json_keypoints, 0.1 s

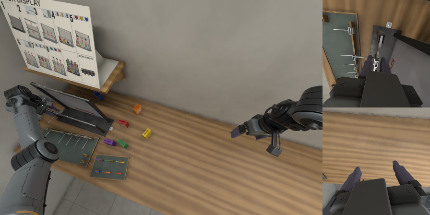R 391 -349 306, 0 0 -100, 0 -100 0, 94. L 510 692 140, 4 -1 -100, 97 -25 4, 26. Head 4 62. Camera 224 4 826, 47 3 -88, 7 -100 0
{"right": {"points": [391.2, -348.8, 426.2, 391.3, -291.8, 306.2, 391.2, -405.8, 306.2]}, "left": {"points": [506.1, 692.8, 260.1, 532.6, 685.9, 141.1, 488.1, 697.2, 139.4]}, "head": [0.068, 1.081]}

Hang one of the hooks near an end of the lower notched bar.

{"right": {"points": [391.2, -348.8, 426.3, 391.3, -291.8, 306.3, 391.1, -405.8, 306.3]}, "left": {"points": [506.2, 692.9, 260.3, 532.7, 686.1, 141.2, 488.1, 697.4, 139.5]}}
